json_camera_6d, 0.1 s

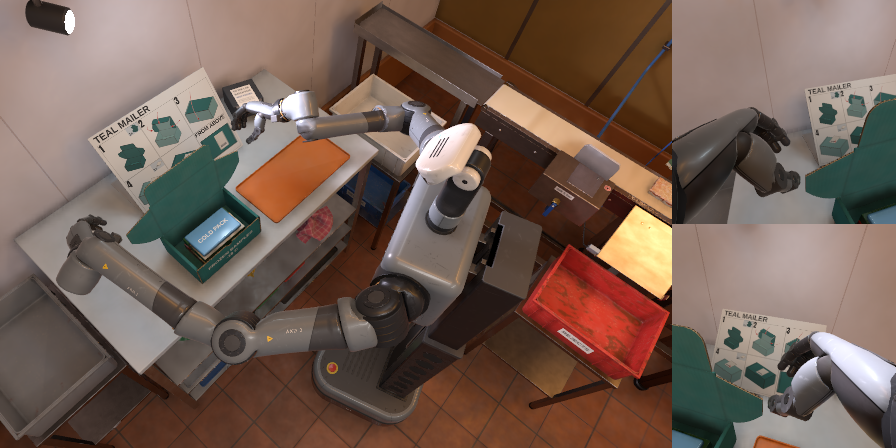R -272 -268 1310, -55 63 54, -68 -72 15, 39, tips 17 19 124, 26 75 125, 6 75 125, -15 75 121. L -572 22 1120, 14 -2 99, 79 61 -10, 40, tips 17 -19 124, 26 -75 125, 6 -75 125, -15 -76 121. Base. Camera 2156, 9 -49 -87
{"right": {"position": [-0.272, -0.268, 1.310], "rotation": [-0.488, 0.282, -0.826, -0.676, -0.721, 0.153], "gripper": 0.039, "thumb": [0.017, 0.019, 0.124], "index": [0.026, 0.075, 0.125], "middle": [0.006, 0.075, 0.125], "ring": [-0.015, 0.075, 0.121]}, "left": {"position": [-0.572, 0.022, 1.120], "rotation": [0.601, -0.793, -0.098, 0.787, 0.609, -0.097], "gripper": 0.040, "thumb": [0.017, -0.019, 0.124], "index": [0.026, -0.075, 0.125], "middle": [0.006, -0.075, 0.125], "ring": [-0.015, -0.076, 0.121]}, "base": [0.000, 0.000, 0.000]}

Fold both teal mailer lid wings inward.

{"right": {"position": [-0.276, -0.258, 1.318], "rotation": [-0.488, 0.282, -0.826, -0.676, -0.721, 0.153], "gripper": 0.029, "thumb": [0.017, 0.025, 0.124], "index": [0.026, 0.070, 0.125], "middle": [0.006, 0.069, 0.125], "ring": [-0.015, 0.070, 0.121]}, "left": {"position": [-0.567, 0.023, 1.132], "rotation": [0.601, -0.793, -0.098, 0.788, 0.609, -0.097], "gripper": 0.032, "thumb": [0.017, -0.024, 0.124], "index": [0.026, -0.070, 0.125], "middle": [0.006, -0.070, 0.125], "ring": [-0.015, -0.071, 0.121]}, "base": [0.000, 0.000, 0.000]}
